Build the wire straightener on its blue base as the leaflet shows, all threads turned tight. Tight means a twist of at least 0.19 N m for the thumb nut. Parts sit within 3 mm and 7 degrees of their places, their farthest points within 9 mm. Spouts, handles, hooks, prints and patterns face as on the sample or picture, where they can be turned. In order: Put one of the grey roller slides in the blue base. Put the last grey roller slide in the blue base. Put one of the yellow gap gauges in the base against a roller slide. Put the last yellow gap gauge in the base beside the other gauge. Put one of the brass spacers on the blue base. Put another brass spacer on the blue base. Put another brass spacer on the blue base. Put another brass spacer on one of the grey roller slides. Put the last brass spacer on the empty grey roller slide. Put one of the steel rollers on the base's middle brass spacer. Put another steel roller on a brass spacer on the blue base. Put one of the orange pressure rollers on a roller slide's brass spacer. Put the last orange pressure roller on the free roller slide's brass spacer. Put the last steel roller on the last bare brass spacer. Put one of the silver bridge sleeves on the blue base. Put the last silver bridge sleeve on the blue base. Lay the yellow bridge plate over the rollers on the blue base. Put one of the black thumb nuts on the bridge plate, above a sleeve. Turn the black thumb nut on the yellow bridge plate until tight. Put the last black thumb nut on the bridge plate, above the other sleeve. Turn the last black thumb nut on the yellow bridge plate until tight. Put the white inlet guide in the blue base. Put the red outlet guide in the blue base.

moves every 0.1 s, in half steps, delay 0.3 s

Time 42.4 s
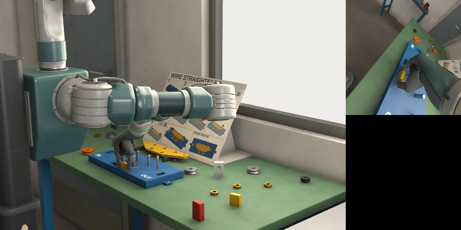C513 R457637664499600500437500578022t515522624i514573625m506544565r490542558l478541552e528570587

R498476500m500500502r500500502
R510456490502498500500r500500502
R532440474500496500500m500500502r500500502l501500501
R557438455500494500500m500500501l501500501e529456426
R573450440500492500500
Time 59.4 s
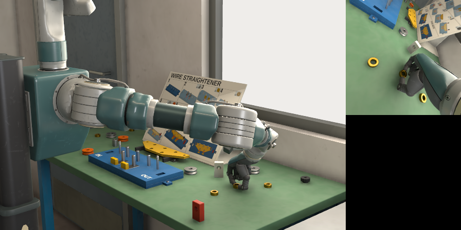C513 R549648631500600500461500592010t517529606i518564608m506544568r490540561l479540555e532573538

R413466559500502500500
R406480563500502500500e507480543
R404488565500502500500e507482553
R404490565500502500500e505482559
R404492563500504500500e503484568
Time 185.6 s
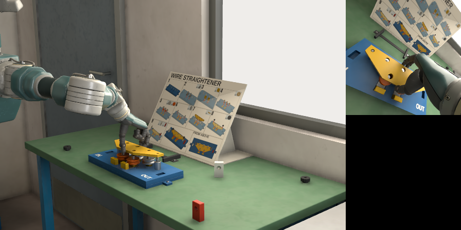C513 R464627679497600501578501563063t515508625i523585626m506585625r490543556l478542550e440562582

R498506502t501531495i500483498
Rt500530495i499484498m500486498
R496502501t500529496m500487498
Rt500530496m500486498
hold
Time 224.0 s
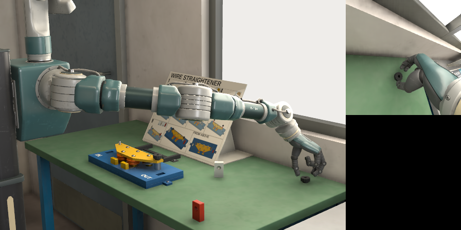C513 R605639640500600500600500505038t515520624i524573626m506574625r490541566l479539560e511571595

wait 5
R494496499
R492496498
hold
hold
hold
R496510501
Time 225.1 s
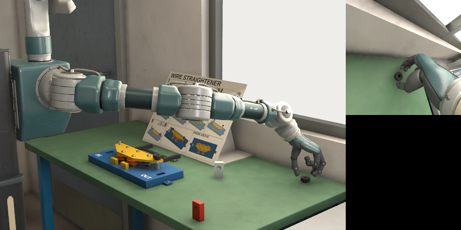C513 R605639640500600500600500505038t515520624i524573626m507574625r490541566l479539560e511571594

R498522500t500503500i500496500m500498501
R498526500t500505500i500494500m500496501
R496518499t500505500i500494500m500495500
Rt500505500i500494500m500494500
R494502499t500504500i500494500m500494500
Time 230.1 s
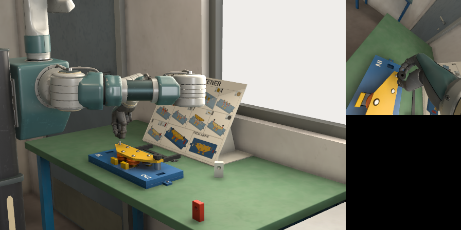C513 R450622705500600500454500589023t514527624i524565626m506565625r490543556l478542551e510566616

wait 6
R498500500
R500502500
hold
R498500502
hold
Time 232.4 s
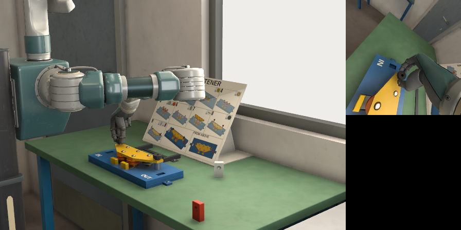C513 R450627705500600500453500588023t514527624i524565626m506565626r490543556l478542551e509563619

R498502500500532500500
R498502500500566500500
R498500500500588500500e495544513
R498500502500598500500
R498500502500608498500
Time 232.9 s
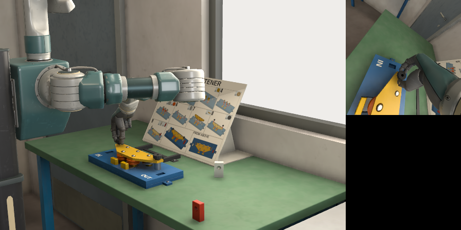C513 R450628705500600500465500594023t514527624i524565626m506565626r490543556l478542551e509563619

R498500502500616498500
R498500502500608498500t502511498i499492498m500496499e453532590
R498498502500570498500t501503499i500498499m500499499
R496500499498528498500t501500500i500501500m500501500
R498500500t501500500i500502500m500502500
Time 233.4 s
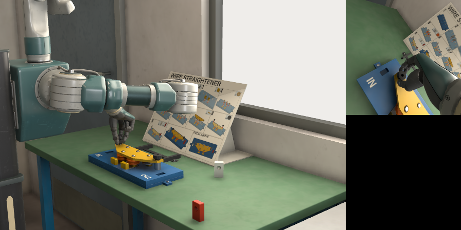C513 R450628705499600500551500586023t514527624i524564626m506565626r490543556l478542551e504574630

Rt501499500i500503500m500502500
Rt500498500i500503500m500503500
Rt501494500i500507500m500506500r500499502l500499501
Rt501490500i500511500m500511500r500499504l500499504
Rt501492500l500499503
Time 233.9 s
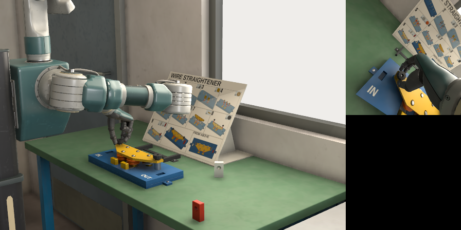C513 R450628705500600500568500574027t513524625i524566626m506567626r490543556l478542551e500577638

Rt501496500r500499506l501499505
hold
Rr500499505l500500503
Rr500500502l500500502
R501498504r500500502
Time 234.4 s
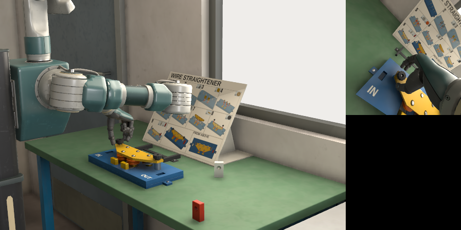C513 R450628705500600500567500574049t515515625i524578626m506579626r490541562l478540556e500577638

R506498510
R510498512l501500501
R507498514
R497498524500494500500
R489498532500490500500t500502500
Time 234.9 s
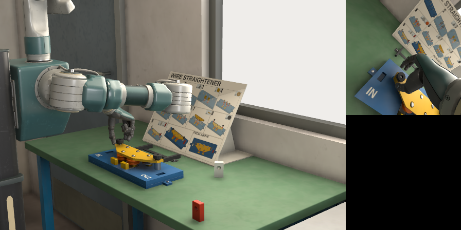C513 R451628706500600500568500574049t515515625i524578626m506579626r490540566l478540559e500576638

R494500538500488500500
R508500537500488500500t501506500
R521500527502488500500t500508499
R530500515502488500500t498508499e515488477
R531500497500488498500t496507499
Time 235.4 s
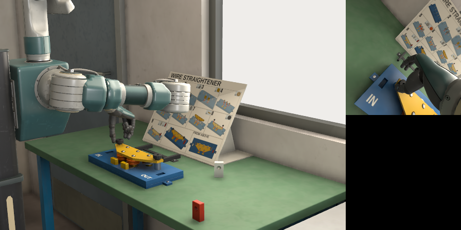C513 R450628713500600499562501578053t516510625i524578626m506579626r490541566l479540559e499576640

R528500484500486498500
R514502472500486500500t495499500
R501502467500486500500t496496500
R485502468500486500500t497494501
R473502474500486500500t499491501
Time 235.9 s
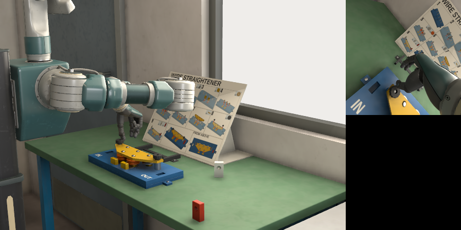C513 R457627715500600500555500584042t517522624i524579626m506579626r490541566l479540559e502574635

R463502484498486500500t501490501
R458502497498488500500t504491501
R461500512500488500500t507494501
R470500524500488500500t508499501
R485500531500488500500t507503500
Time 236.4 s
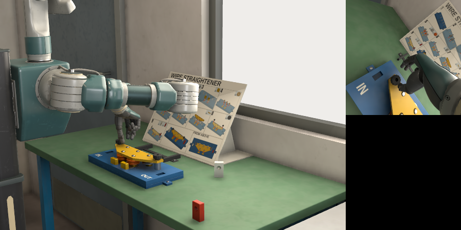C513 R454628708500600500544500590049t508515624i524579626m506579626r490541566l479540559e505574630

R497502534500488500500t505506500e495494511
R510502531502488500500t502508500e502492498
R520500523502486500500t499509500
R527500508500486500500t496508500
R530502494500488500500t493506500
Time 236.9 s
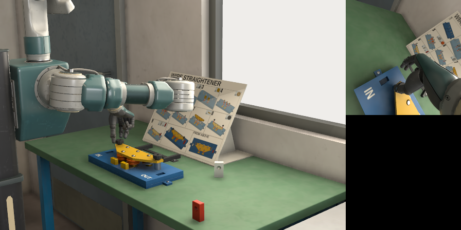C513 R449628715500600500534500594055t520508624i524579626m506579626r490541566l479540559e502574635

R523502480500488500500t491501500
R511502470500486500500t492497500
R496502464500486500500t494494500
R483502466500486500500t498491500
R471504473498486500500t501490500
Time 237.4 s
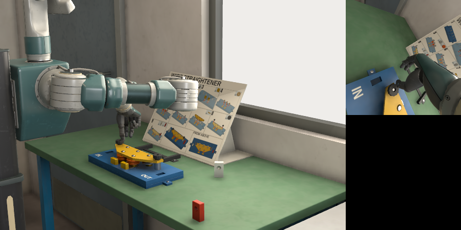C513 R455628715500600500524500597040t516524624i524579626m506579626r490541566l479540559e505572630

R460502485498486500500t504490501
R459502501500488500500t506494501
R462502514500488500500t508498501e490494526
R472502525500488500500t508502501e490494526
R483500531500488500500t509507501
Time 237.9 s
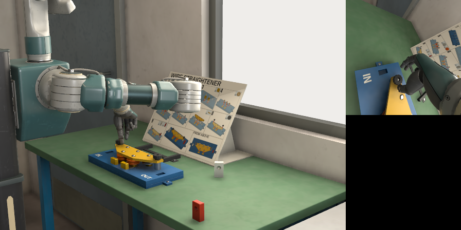C513 R452628709500600500513500599050t508513623i524579626m506579626r490541566l479540559e506572626

R495500534502488500500t508512501
R507500532502488500500t508518500
R519500525502488500500t505524500
R527500516502488500500t501529499
R530500505502486500500t497532499
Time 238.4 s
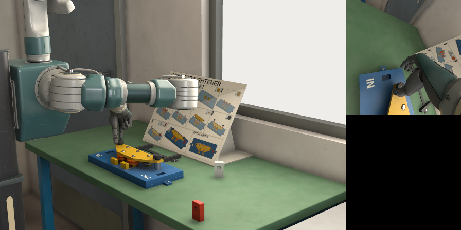C513 R447628714500600499502501600067t517497624i524579626m506579626r490541566l479540559e504571631

R526500493502488498500t494536498
R520500486502488498500t489537497
R510500482502486498500t486536496
R498500483502486498500t484533495
R487500487502486498500t482529495
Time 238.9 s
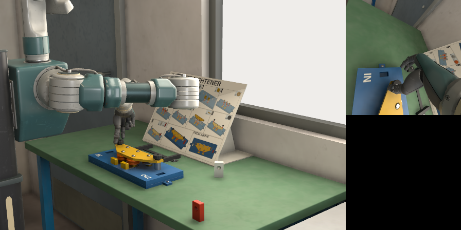C513 R450628713499600499491501600060t534504623i524579626m506579626r490541566l479540559e506570627

R478498499500486498500t482523495
R473498510500486498500t483519496e493488521
R476498525500486498500t481517495
R482498535502486500500t483517495
R493498541502488500500t486519495
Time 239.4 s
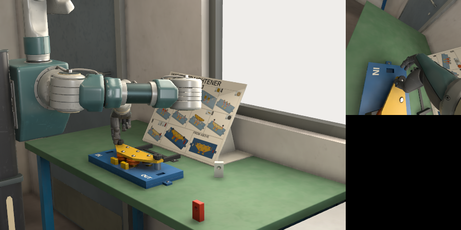C513 R447628708500600499480501598041t522522623i524579626m506579626r490541566l479540559e507570624

R505498542502488498500
R509498535t489528494
hold
R508502508502496500500t493510497
Rt507486504
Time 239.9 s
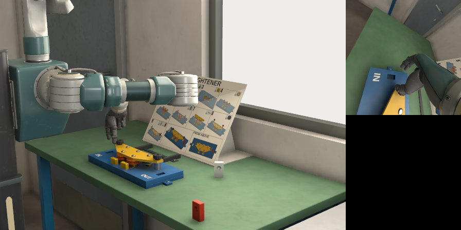C513 R442628713500600499471501596050t517513625i524579626m506579626r490541566l479540559e505569630

Rt510480505
R494498499t509483503
hold
Rt503491501
R504502501500498500500t502491501
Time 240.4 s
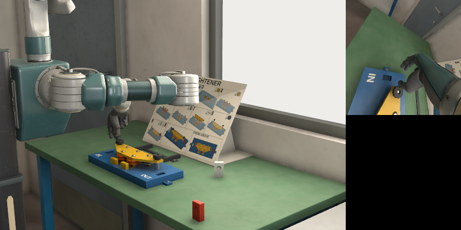C513 R444628716500600500469500595039t510524623i524579626m506579626r490541566l479540559e505568630

R515502505500494500500t502490501
R526502502498490500500t502490501
R531502490498488500500t498490501
R529504478500488500500t495488501
R522504466500486498500t491484501
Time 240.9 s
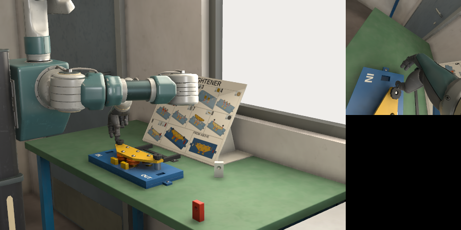C513 R445628717500600501466499594044t519519624i524579626m506579626r490541566l479540559e505568630

R511506457498486498500t488479501
R498508454498486498500t487471501
R496508454498490500500t488466502i500498500m500498500
R504506454t490458502
R513506458t494455504i500495500m500495500
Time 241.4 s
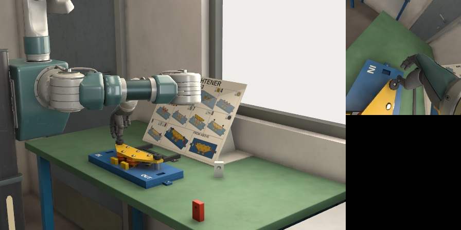C513 R448627714500600501457499590028t521536622i524579626m506579626r490541566l479540559e507567625

R517504461t497447504
Rt502473509i500494500m500495500
R513502468t503478508i500493499m500494499
Rt503477509i500493500m500494500
Rt502477510i500494500m500495500
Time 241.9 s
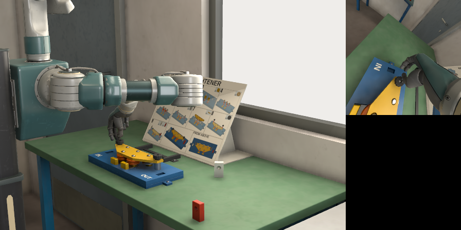C513 R447628709499600502453498588009t511549616i524574626m506574626r490541566l479540559e509568620

Rt502478511i500495500m500495500
Rt501479511i500494500m500495500
Rt501480511i500494500m500494500
Rt501481510i500494499m500493499
Rt502482510i499493500m500492499
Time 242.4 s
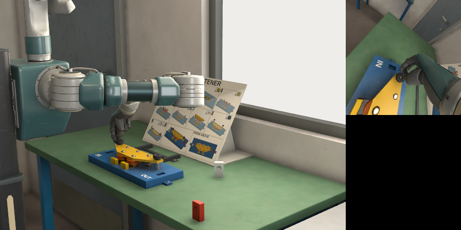C513 R449629707500600501453499588000t514560614i524564626m506567626r490541566l479540559e509568619

Ri499493499m500490498
Ri499492499
Ri499497499m500488497
Rm499487497
hold
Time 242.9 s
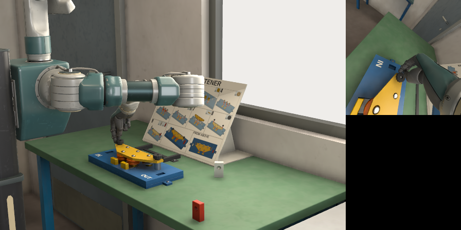C513 R449628707500600501453499588000t513562616i525558627m507565628r490541566l479540559e509567619

Rt502481508i499496499
Rt503493503i498489496m499485492r500500499l500500499
Rt505505496i497483493m499478488r500500497l500500497
Rt506514490i495478490m498473485
Rt506513491r500500497l501500498
Ri494480491r500500497l501501498
R500502490498498500500l501501498
Rr500500497l500500498
Rl500500498
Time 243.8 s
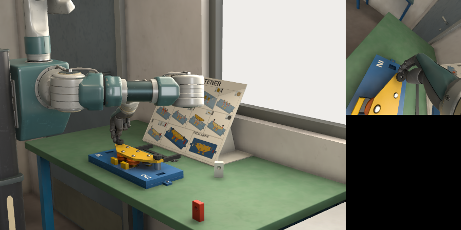C513 R449628706500600501454499589000t515562616i527557626m509563629r490540563l479540556e509567619

Rr500501497l500500498
R500502490498510500500l500501498
R500502490498530500500r500501498
R500502490498546500500r499501498l500501499e500508500
R502502490498552500500l500501499e496510507
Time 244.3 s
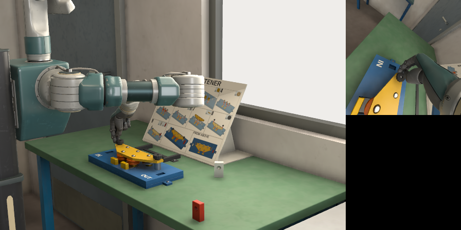C513 R449628706500600501453499588000t515562616i527557626m509563628r490541558l479540553e509567619

R502502492498554500500r500501499
R502502492500554500500r500501499
R504500493500554500500
R504500493498554498500
R506502493497556497500t503511494i494485493m495474487
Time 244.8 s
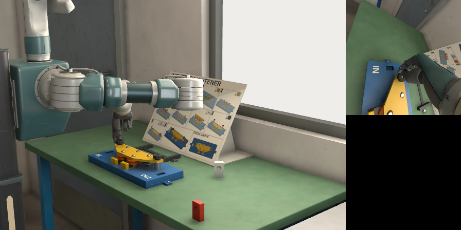C513 R449628706500600500486500599000t516562615i527555625m509563629r490542556l478542551e508570620

R506502493498556498500t503511493e483510541
R506500491498556500500t504512493i494485493m497473486
R507500489498554500500t503511492
R507500485498544500500t503509493
R505498485498526498500t503507495i495492496
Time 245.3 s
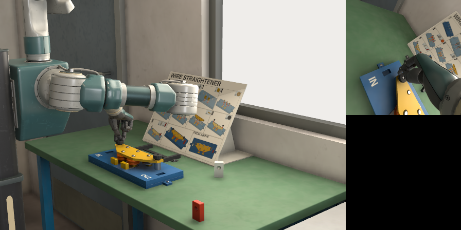C513 R448628707500600501531499595000t516564615i525551624m504562628r490543556l478542551e505575628

Rm500476487
hold
Ri495491495
Rt500503499i496492495m498478488r500501499l500500499
Rt498491505i499499498m498486492r500500501l501499501
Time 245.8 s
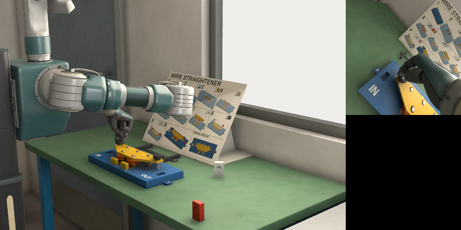C513 R448628707500600502556499583000t517568612i525547623m505561628r490543556l478542551e502578635

Rt497470511i502511500m499501496r500498506l501498505
Rt496456513i502523501m500512498l501498508
Rt496458512i502522501m500511497r500498508l500499504
Rt496458511i502518501m500509499l500500502
Rt495452508i499507501m500503500r500499503l500500502
Rt495451505i498503501r500500501
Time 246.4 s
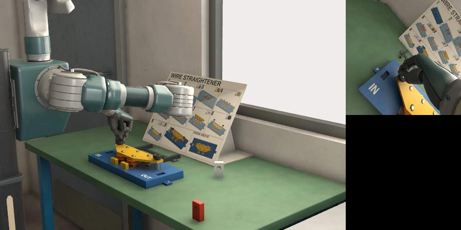C513 R449628706500600501557499582000t517560615i526557623m506566626r490541561l479540555e502577635

Rt496454503
Rt497460501i498500500m500499500l500499501
Rt498470500i499499500
Rt500509500
Rt501519501
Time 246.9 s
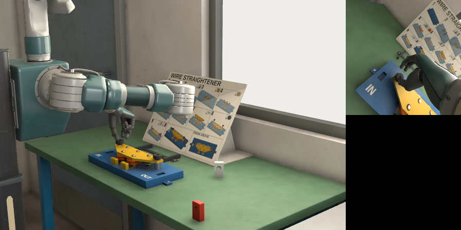C513 R450625706500600502558498582031t516528623i526575624m506574625r490540566l479540559e502576634

Rt501518501i499500501
Ri499500501
Rt501504500
hold
hold
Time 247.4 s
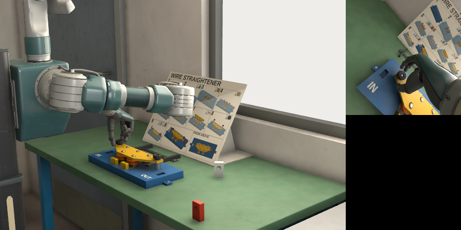C513 R449628705500600500557500582043t514516624i525574625m506574625r490540566l478539560e502578635

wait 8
R498500500500492500500
R498502500498456500500
R498502498498414500500t500503500i500497500m500497500e534468432
R498500498500392500500t500505500i500495500m500495500
R498498498502392502500t500505500i500495500m500495500e529446433
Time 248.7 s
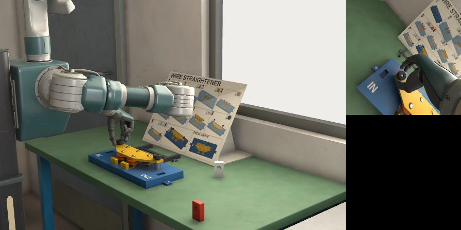C513 R449628705500600500556500583039t515520624i524574625m506574625r490540566l478539560e502577634

R498498502502428502500t500505500i500495500m500495500
R499496504502468500500t500505500i500495500m501500500
R496500501t500505500i500495500m500501500
Rt500500499i500494500
Rt501513496i499494498m499494498l501500499
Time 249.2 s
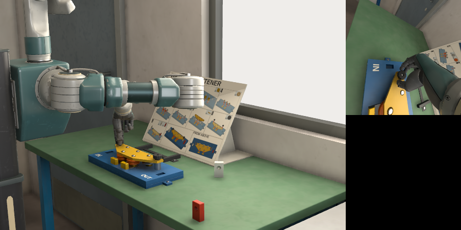C513 R450629705500600499487501599029t515524625i524569625m506569625r490540566l478539560e509568620

R498500500500502500500t502527491i498488496m499487496r500500497l501500497
R498500500500516500500t504538484i497482493m499482493
R498498502500534500500r500500497l501500497e498508510
R498498502500544500500t504534485r500500497l501501497
R497498503500546500500t504526491i497486496m501488496r500500497
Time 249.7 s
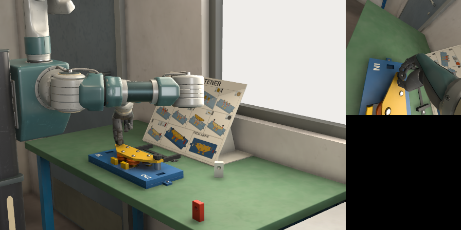C513 R449628705500600500481500598023t515528624i524565626m506566625r490540565l479539558e509568620

R499498504500546498500t506529489i497485495m501486495r500500497l500500498
R500498502500546498500t509533486i497484494m500484493r500500497l500500498
R500500502500546498500t512536484i497483493m499481492l500500498
R502500502500548500500t514536484m498481491r500501498l500501498e484508537
R502498500498548500500t516536484
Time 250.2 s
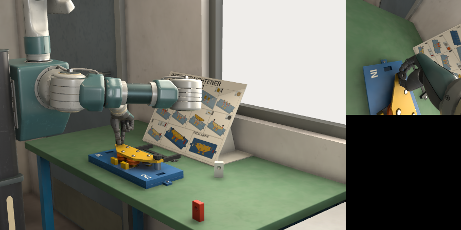C513 R449628705499600500515500599021t510529624i524563625m507567625r490540560l479540554e507571624

R502498500498548498500t517536484i496485494l500501499
R502498500498548498500t518536484r499501499l500501499e477496546
R502498500498546498500
R502498498498532500500t520537483r499502499
hold
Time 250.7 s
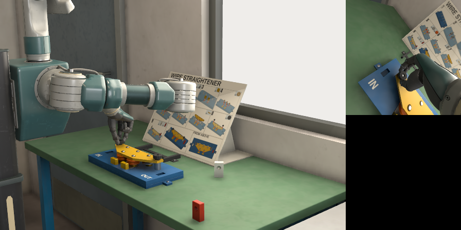C513 R449629705499600500551500586019t507529623i525561625m506567625r491540557l479541552e503575634

R503498497500506500500t522537483m499480491
hold
Rt523537482r500501500
Rt514522494i498491497m499488496
Rt501502500i500499500m499499500r500499500
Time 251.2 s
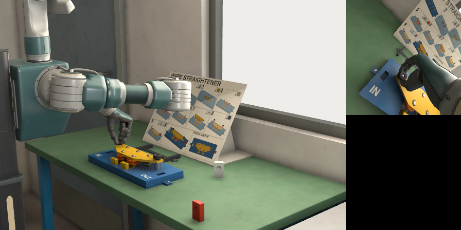C513 R449629706499600501568500574019t506530623i524561625m507567625r490542556l478541551e500575639

Rt500499500i500501500m500501500r500499500
Rt500499500i499502500m500501500
Rt501498500i499502500m500501500
Rt501498500i499503500m500502500
Rt505491500i500510500m499508499r500499502l500499502
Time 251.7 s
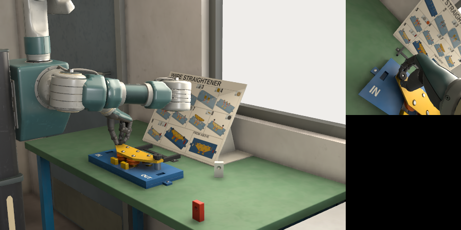C513 R449628706499600501568500573023t504528623i525562625m507569626r490542556l478541551e500575639

Rt507493501i500513500r500499506l500498505
Rt507495501i499511500m499504500l500499504
Rt505499500i499503500m500499500
Rt503500500i500499500m500497500r500500502l501500502
R498500500r500500502
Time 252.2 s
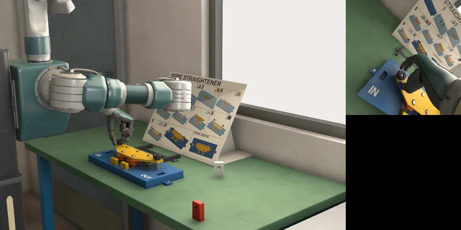C513 R449628705500600500569500573040t510520624i524573625m506576625r490541560l478540554e500575639

Rr500500502l500500502
Rr500500502l500500502
Rr500500502
hold
Rl501500501
hold
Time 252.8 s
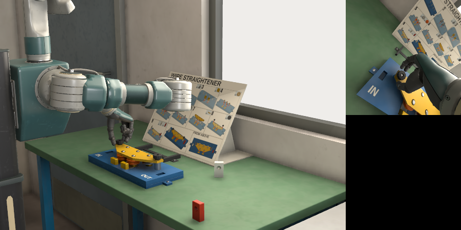C513 R450628705500600500569500573039t514519624i524574625m506574625r490541565l478540558e500575639

R498492500
R498484500
R498480500t501501500
R498482500
R498488502
hold
R496498501
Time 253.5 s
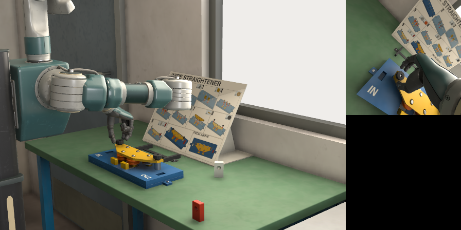C513 R450626705500600500569500573039t514520624i524574625m506574625r490541566l479540559e500573639

hold
hold
R498500500t500499501i499501501m500499500
Rt500493501i498508502m499491495
Rt500482502i496519502m499478482
Rt500474500i494525499m500472462
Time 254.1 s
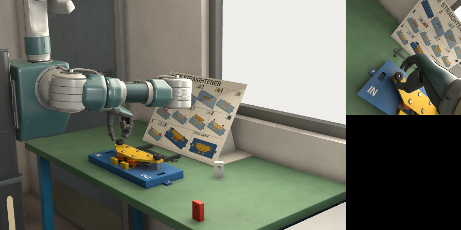C513 R449624705500600500569500573039t515520624i524574625m506574625r490541566l479540559e500573639

Rt500476497i494522496m500482462
Rt500485497i495512497m501494472
hold
Rm501499494
Rm500499497
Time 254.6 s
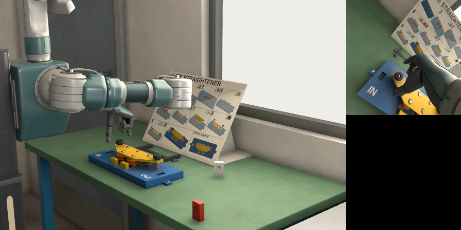C513 R450624705500600500569500573066t515492624i517603625m506544584r490541566l479540559e500573639

R503498497500502500500t500504501i500496501
R512496490500506498500t500510501i500490501
R533494481500510498500t500512501i500488500e517490471
R559494466500518500500t500513500i500492499e526486448
R582494453500526500500t500512500i500492499
